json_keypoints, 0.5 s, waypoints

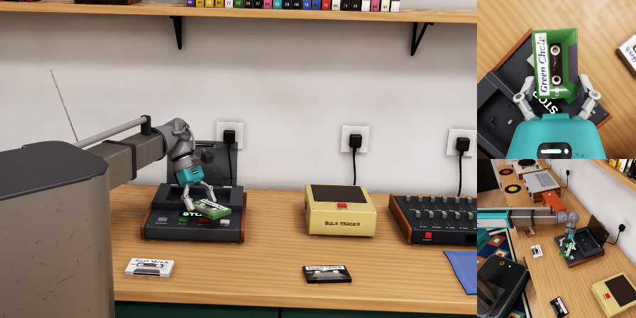R 223 -651 90, -55 -4 -84, -7 100 1, 63. Camera -867 256 663, 69 -65 -30, -68 -73 2
{"arm": {"points": [288.8, -646.7, 190.2, 226.0, -692.4, 89.7, 219.9, -609.6, 90.1]}}

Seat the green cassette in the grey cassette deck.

{"arm": {"points": [334.1, -621.6, 189.8, 306.4, -692.4, 89.9, 259.9, -635.2, 89.5]}}
